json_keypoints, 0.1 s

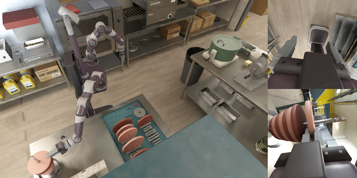R -429 -710 215, -95 -30 -4, -4 -1 100, 16. L 395 186 230, 0 0 -100, 0 -100 0, 94. Base. Camera 18 -1301 1398, 22 63 -75, 94 -33 0
{"right": {"points": [-314.2, -674.2, 219.3, -428.0, -709.7, 196.7, -429.3, -710.1, 232.5]}, "left": {"points": [395.4, 185.9, 349.7, 395.3, 129.0, 229.7, 395.3, 243.0, 229.8]}, "base": [0.0, 0.0, 0.000]}

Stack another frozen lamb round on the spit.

{"right": {"points": [-313.6, -673.2, 210.7, -427.3, -708.5, 193.1, -428.5, -709.0, 213.0]}, "left": {"points": [395.7, 186.1, 349.6, 395.5, 129.2, 229.6, 395.5, 243.2, 229.6]}, "base": [-0.1, 0.0, 0.000]}
